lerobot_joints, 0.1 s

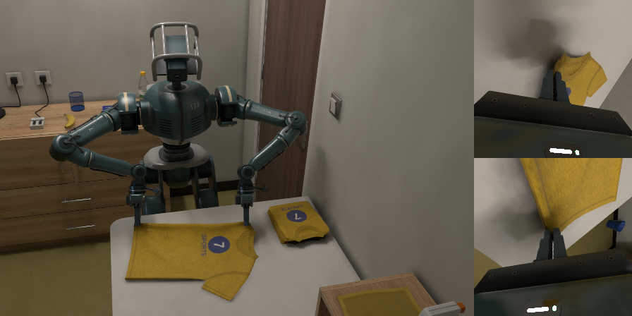R joints 87 53 -127 136 -152 75 24, 356 -219 837, 47 -11 -87, 86 -18 49, 5. L joints 90 54 -124 121 -142 52 -12, 444 213 836, 48 -8 -88, 86 -18 48, 4. Torso joints 403. Base. Camera 1935 -244 2077, -83 23 -51, 24 97 3
{"right_j1.pos": 86.5, "right_j2.pos": 52.6, "right_j3.pos": -127.3, "right_j4.pos": 136.5, "right_j5.pos": -151.8, "right_j6.pos": 75.3, "right_j7.pos": 23.9, "right_grip.pos": 4, "left_j1.pos": 90.1, "left_j2.pos": 54.3, "left_j3.pos": -123.9, "left_j4.pos": 120.9, "left_j5.pos": -141.7, "left_j6.pos": 51.8, "left_j7.pos": -11.6, "left_grip.pos": 3, "t1.pos": 403.3, "forward.pos": 0.0, "left.pos": 0.0, "turn_left.pos": 0.0}

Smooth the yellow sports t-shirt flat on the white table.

{"right_j1.pos": 81.1, "right_j2.pos": 52.6, "right_j3.pos": -126.2, "right_j4.pos": 137.5, "right_j5.pos": -157.1, "right_j6.pos": 78.2, "right_j7.pos": 25.6, "right_grip.pos": 6, "left_j1.pos": 86.5, "left_j2.pos": 56.4, "left_j3.pos": -123.5, "left_j4.pos": 122.8, "left_j5.pos": -147.5, "left_j6.pos": 52.0, "left_j7.pos": -9.1, "left_grip.pos": 0, "t1.pos": 402.5, "forward.pos": -0.1, "left.pos": 0.0, "turn_left.pos": 0.0}
